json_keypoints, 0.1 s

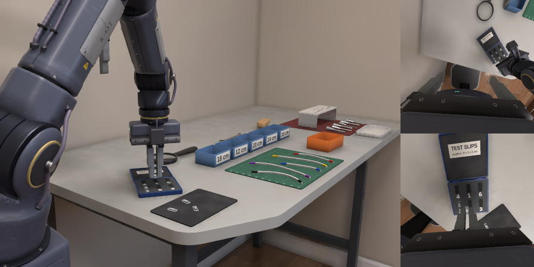R 460 -181 52, 0 0 -100, 66 -75 0, 7. L 446 6 288, 0 0 -100, 0 -100 0, 110. Camera -301 -672 358, 87 43 -23, 44 -90 1
{"right": {"points": [460.0, -180.8, 171.6, 450.9, -171.1, 51.6, 468.6, -191.2, 51.6]}, "left": {"points": [446.0, 5.6, 407.8, 445.9, -59.2, 287.7, 445.9, 70.8, 287.9]}}

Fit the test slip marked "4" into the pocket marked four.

{"right": {"points": [475.7, -144.5, 160.8, 467.5, -136.0, 40.8, 483.6, -154.0, 40.9]}, "left": {"points": [445.9, 6.0, 407.8, 445.9, -59.0, 287.7, 445.8, 71.0, 287.8]}}
